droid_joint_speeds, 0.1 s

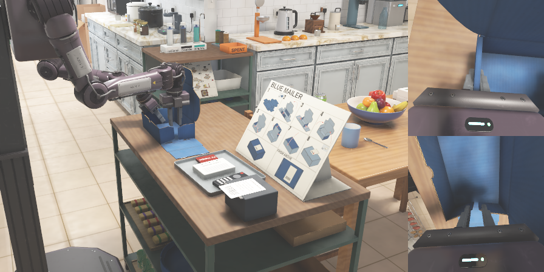R joints 14 -6 -12 80 -25 -95 -51, 503 -83 938, 0 1 -100, 100 -4 0, 26. L joints 2 15 -33 88 8 -54 29, 517 118 883, 53 -1 -85, -1 -100 0, 10. Torso joints 921. Base. Camera -98 -1612 1545, 40 84 -38, 90 -43 -1

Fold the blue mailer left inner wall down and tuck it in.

[-0.15, -0.01, 0.10, 0.33, 0.23, -0.07, 0.32, 0.86, 0.00, 0.00, 0.00, -0.01, 0.00, 0.00, 0.00, 0.92, 0.001, 0.000, 0.000, 0.00]
